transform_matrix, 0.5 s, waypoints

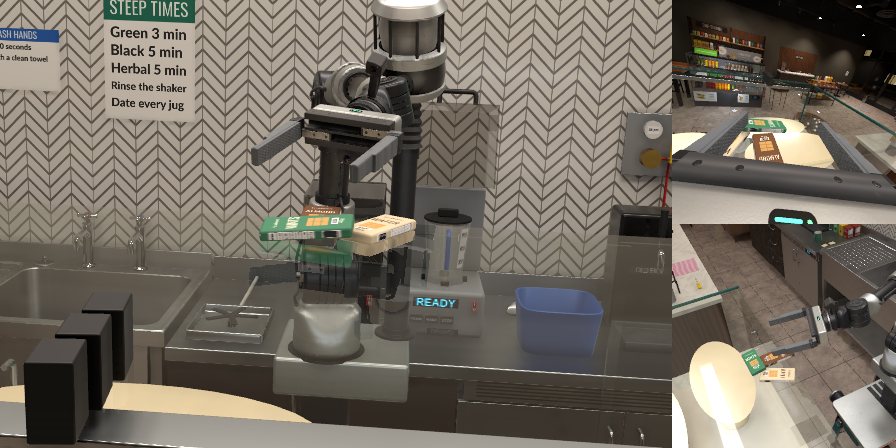R 629 11 1587, 92 -35 -20, -35 -94 5, 128. Camera 1750 127 1776, -97 -7 -23, -8 100 4
matrix: 0.202 -0.346 0.916 0.629 -0.021 -0.937 -0.350 0.011 0.979 0.051 -0.197 1.587; gripper: 0.128

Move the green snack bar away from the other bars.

matrix: 0.670 -0.020 0.742 0.693 -0.082 -0.995 0.048 0.020 0.738 -0.093 -0.668 1.576
